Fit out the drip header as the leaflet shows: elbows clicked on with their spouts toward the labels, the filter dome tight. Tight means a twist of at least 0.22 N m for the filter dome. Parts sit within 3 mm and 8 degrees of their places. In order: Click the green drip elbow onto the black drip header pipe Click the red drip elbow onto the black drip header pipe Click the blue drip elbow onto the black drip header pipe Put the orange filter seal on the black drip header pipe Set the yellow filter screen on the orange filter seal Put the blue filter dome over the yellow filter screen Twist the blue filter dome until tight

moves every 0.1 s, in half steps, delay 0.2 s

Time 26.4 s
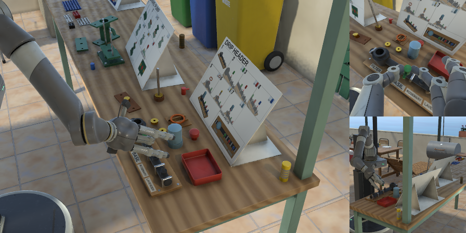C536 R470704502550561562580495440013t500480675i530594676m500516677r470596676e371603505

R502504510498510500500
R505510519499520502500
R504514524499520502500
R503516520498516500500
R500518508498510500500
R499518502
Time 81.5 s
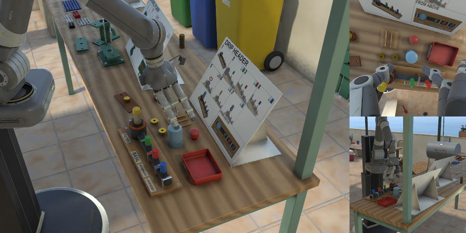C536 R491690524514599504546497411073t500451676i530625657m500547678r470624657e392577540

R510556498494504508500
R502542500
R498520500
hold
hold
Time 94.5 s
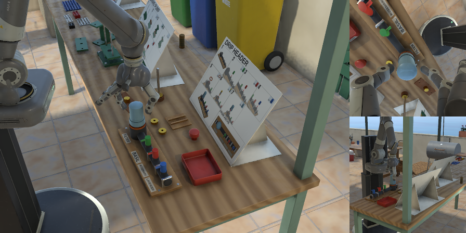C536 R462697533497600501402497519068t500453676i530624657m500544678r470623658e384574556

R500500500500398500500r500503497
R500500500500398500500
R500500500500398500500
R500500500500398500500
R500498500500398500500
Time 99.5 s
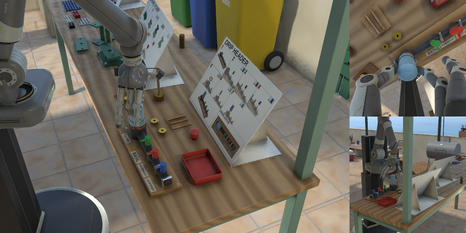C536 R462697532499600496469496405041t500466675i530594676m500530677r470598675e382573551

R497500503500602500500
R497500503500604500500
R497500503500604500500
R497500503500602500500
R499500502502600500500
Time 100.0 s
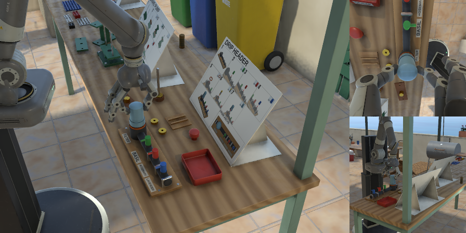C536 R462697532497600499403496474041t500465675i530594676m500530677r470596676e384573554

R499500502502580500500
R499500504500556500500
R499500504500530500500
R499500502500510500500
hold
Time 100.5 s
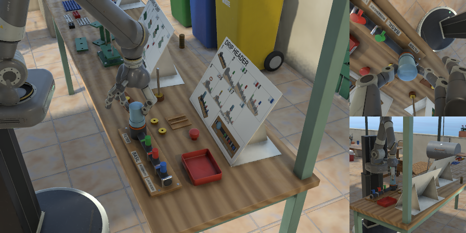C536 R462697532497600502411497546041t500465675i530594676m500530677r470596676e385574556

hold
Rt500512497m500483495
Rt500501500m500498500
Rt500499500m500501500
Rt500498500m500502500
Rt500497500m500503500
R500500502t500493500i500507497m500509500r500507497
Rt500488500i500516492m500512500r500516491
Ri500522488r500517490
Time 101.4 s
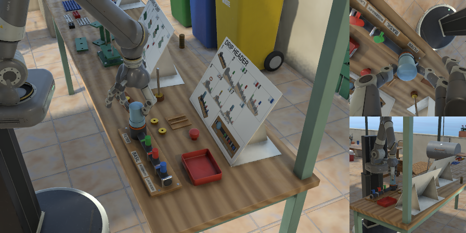C536 R461697533497600502412496548048t500462676i530594676m500533678r470596676e385574556

Rt500495500i500519488r500516490
Ri500515489r500514490
R500500500500490500500t500501500i500509492r500511491
R500500500500470500500i500506495r500507494
R500498498500444500500r500504496
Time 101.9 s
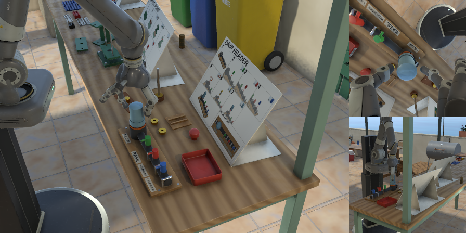C536 R462697533497600502412496547068t500452676i530620661m500544678r470619662e385574556

R500498498500418500500i500502498
R500500500500402500500
R500500500500398500500r500501499
R500500500500398500500
R500500500500398500500
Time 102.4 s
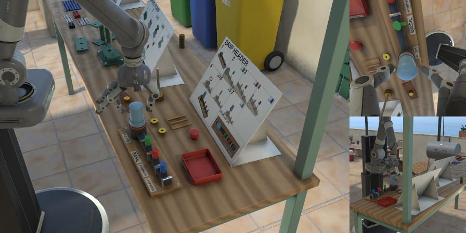C536 R461697533496600499402496479068t500453676i530624657m500544678r470624657e384573554

R500500500500398500500
R500500500500398500500
R501498498500398500500
R502498500500400500500
R500500500500402500500
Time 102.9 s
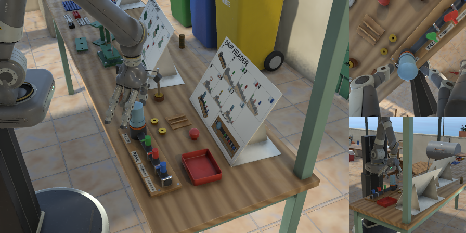C536 R462697532499600496465496407068t500453676i530624657m500544678r470624657e382573552

R500500500500404500500
R500500500500404502500
R500500500500406502500
R500500500502406500500
R500500500502406500500
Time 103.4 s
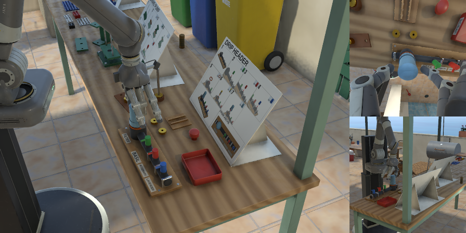C536 R462697532502600497555496417068t500453676i530624657m500544678r470624657e381572549

R500498500500408500500
R500500500500408500500
R500500500500408500500
R500500500500408500500
R500500500500406500500
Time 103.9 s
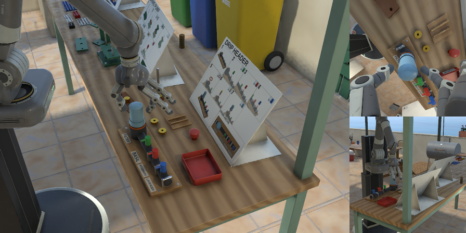C536 R462697533503600500600497492068t500453676i530624657m500544678r470624657e379572547

R500500500500406500500
R500500500500408500500
R500500500500414500500
R500500500500432500500
R500500500500454500500t500506500m500495500
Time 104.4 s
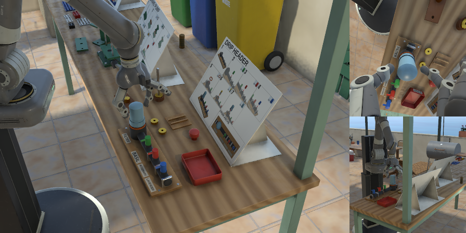C536 R462697533503600502569496573068t500453676i530624657m500544678r470624657e380572545

R500500500500478500500t500512500m500488500
Rt500512500
Rt500512500m500489500
Rt500504499i500499501m500495499r500500501
Rt500510497i500496503m500486496r500497503
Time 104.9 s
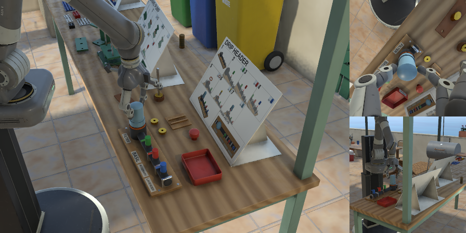C536 R462697533502600503544496590048t500462676i530624657m500534678r470624657e380572544

Rt500518494i500494505m500474491r500493506
Rt500522493i500492506m500469488r500493506
R500498500500506500500i500492506m500470489r500492506
R500498500500526500500t500523493i500492506m500469488r500492506
R500498500500550500500i500492505r500492506
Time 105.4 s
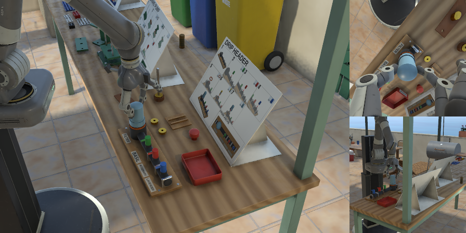C536 R462697533502600503545496589042t500465675i530618662m500530677r470619662e380572544

R500498500500572500500i500492505r500492505
R500500500500586500500i500492505r500492505
R500498500500592500500i500494504r500492505
R500498500500594500500i500494504r500492505
R500500500500594500500i500494504r500492505
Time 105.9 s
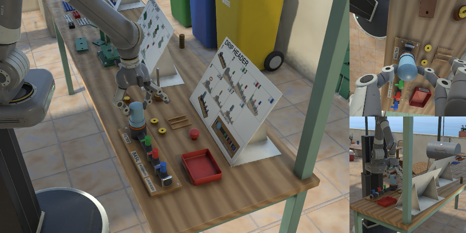C536 R462697533503600502588496547041t500466675i530606670m500530677r470607670e380572545

R500498500500594500500i500493504r500494503
R500498500500594500500i500493504
R498500500500594500500
R498498500500592500500i500496502r500498501
R498498500500592500500
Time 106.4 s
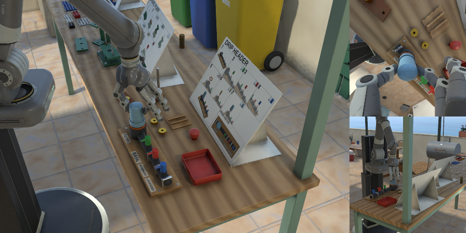C536 R462697533503600499594497467041t500466675i530598675m500530677r470598675e380572547

R498500500500594500500
R498500500500596500500
R498498500500598500500
R498498500500598500500
R496500501500598500500
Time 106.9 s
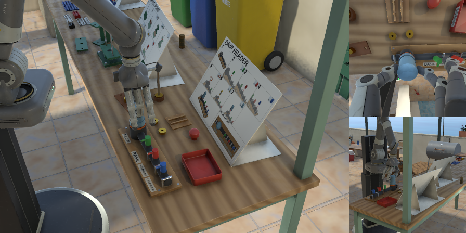C536 R462698532501600497523496403041t500466675i530595676m500530677r470596676e381572549

R496500501500600500500
R496498501500602500500e508504516
R496498501500602500500
R497500503500602500500
R497500503500604500500
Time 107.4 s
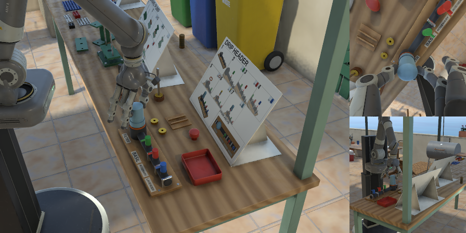C536 R462698532498600497433496426041t500466675i530595676m500530677r470596676e383573552

R497498503500604500500
R497498503500602500500
R499500502500598500500
R499500502502578500500
R499498502502554500500
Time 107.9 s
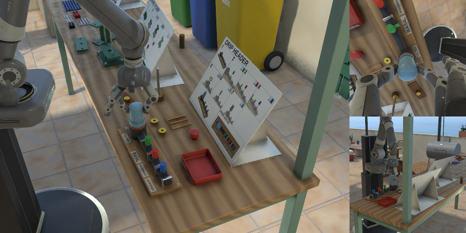C536 R462698532497600500401497515041t500466675i530595676m500530677r470596676e385574556

R499498502500528500500
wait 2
Rt500517495m500476492
Rt500506499m500491498
Rt500499500m500501500
Rt500498500m500502500
Rt500497500m500503500
Rt500497500m500504500
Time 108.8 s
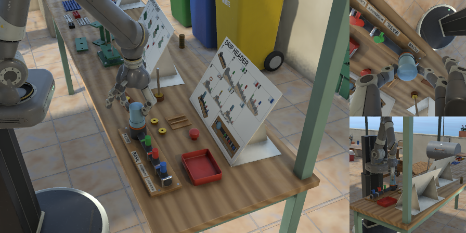C536 R462698533497600502412497548043t500464676i530595676m500531677r470596676e385574557

Rt500489500i500515492m500511501r500514492
Rt500489500i500517491m500511501r500517490
Rt500493500i500521487r500517490
Ri500516489r500516489
R500500500500496500500i500513490r500513490
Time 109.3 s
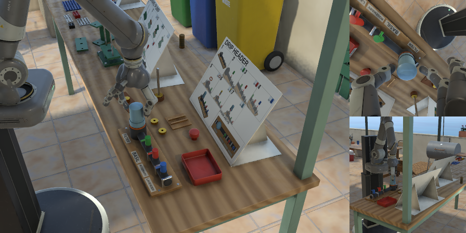C536 R462697533497600502412497548065t500454676i530608670m500542678r470608669e385574557

R500500500500478500500i500508493r500509492
R500500500500456500500i500504496r500505496
R500500498500428500500r500505496
R500500498500406500500i500502498r500505496
R500500498500398500500
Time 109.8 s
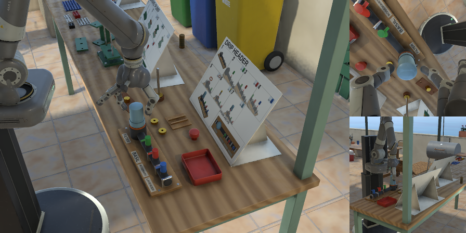C536 R461698533497600501403497525068t500453676i530623658m500544678r470620661e385574557

R500500500500398500500
R500498500500398500500
R500498500500398500500
R500500498500398500500
R502500500500398500500
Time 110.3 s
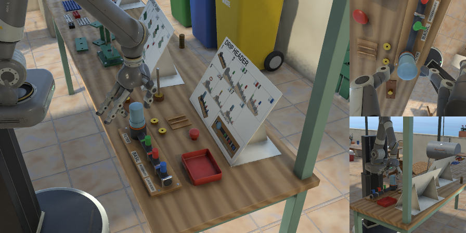C536 R462697533497600498426497433068t500453676i530625657m500544678r470623658e384573553

R502500500500400500500
R500500500500402500500
R500500500500404500500
R500500500500404500500
R500500500500404500500
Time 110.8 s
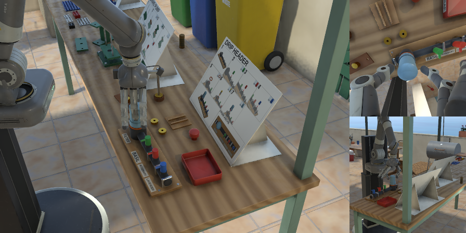C536 R462698532501600496513496401068t500453676i530625657m500544678r470623658e382572551

R500498500500406500500
R500498500500408502500
R500500500500406502500
R500500500500406500500
R500500500502408500500
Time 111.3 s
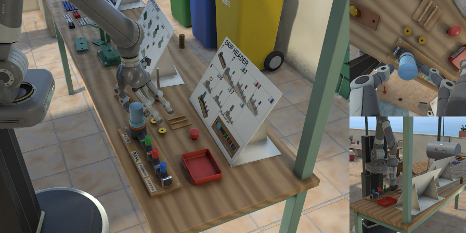C536 R462697533503600498587497451068t500453676i530625657m500544678r470623658e380572548

R500500500500408500500
R500500500500408500500
R500500500500406500500
R500500500500406500500
R500500500500408500500
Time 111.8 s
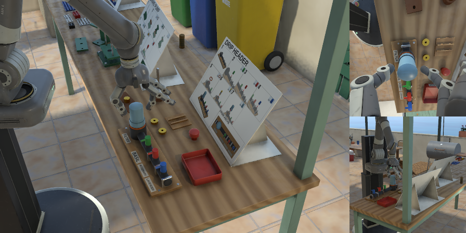C536 R462697533503600501593496538068t500453676i530625657m500544678r470623658e380572546

R500500500500424500500
R500500500500444500500t500503500m500497500
R500500500500468500500t500511500m500489500
R500500500t500512500m500488500
Rt500512500m500488500
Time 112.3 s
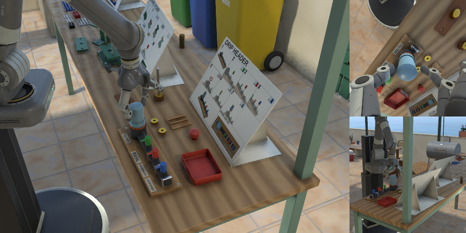C536 R462698533502600503545496589066t500454676i530625657m500543678r470623658e380572544

Rt500506500m500494500
Rt500501500m500499500
Rt500506498i500498502m500491497r500500499
Rt500512497i500495505m500481494r500497503
R500500500500502500500t500518495i500493506m500473491r500493506
R500498500500518500500t500518495i500492506m500475491r500492506
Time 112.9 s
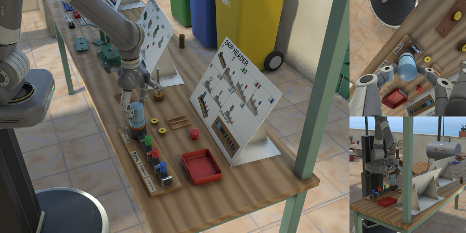C536 R462698533502600503544496590045t500463676i530624657m500532678r470623659e380572544

R500500500500540500500t500519495i500492506m500474491r500491507
R500500500500564500500i500492506r500493505
R500498500500584500500i500492505r500493505
R500500500500592500500i500492505r500496503
R500500500500592500500i500492505r500496502
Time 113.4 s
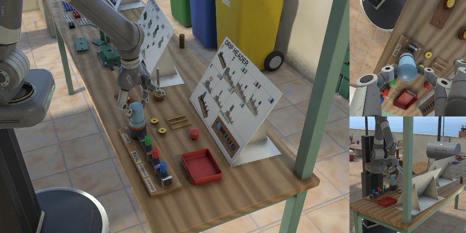C536 R462698533502600503568496573042t500465676i530614665m500530678r470612667e380572545

R500498500500592500500i500492505r500499501
R498500500500590500500i500492505
R498500500500590500500i500493504
R498498500500592500500
R498500500500594500500
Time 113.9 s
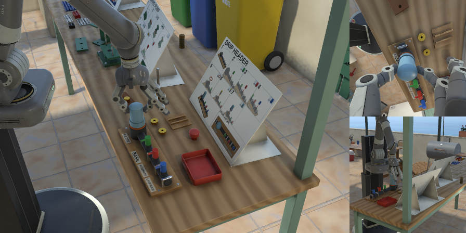C536 R462698533503600500600497493042t500465676i530602673m500530678r470605672e380572547

R498500500500594500500
R498498500500594500500
R498500500500596500500
R498500500500598500500
R498498500500600500500
